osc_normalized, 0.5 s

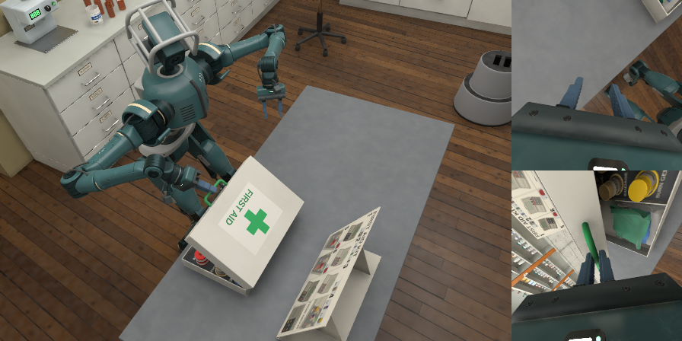R 415 -330 239, 67 39 -63, -69 1 -72, 10. L 387 152 184, 18 -26 -95, -82 -57 0, 49. Base. Camera 1072 -1016 1343, -38 55 -74, 87 49 -8

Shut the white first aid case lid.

[-0.167, -0.002, -0.241, 0.040, -0.029, 0.034, 0.83, 0.000, 0.000, 0.000, 0.000, 0.000, 0.000, 0.11, 0.000, 0.000, 0.000]
